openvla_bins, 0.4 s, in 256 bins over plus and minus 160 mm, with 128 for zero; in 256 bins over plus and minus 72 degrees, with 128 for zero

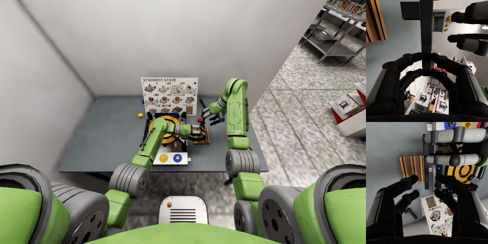R 145 -8 739, -34 54 77, -94 -20 -28, 32, tips 18 -24 146, 18 24 147, -18 24 146, -18 -24 146. L 119 75 742, 94 20 28, 34 -54 -77, 11, tips 18 13 145, 18 -15 145, -18 -14 145, -18 13 145. Base. Head 0 55. Camera 844, 0 -57 -82

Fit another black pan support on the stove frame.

129 129 127 128 128 128 64 128 128 128 128 128 128 128 128 128 128 128 128 128 129 127 128 128 128 1 128 128 128 128 129 127 128 128 128 128 128 128 160 138 128 128 128
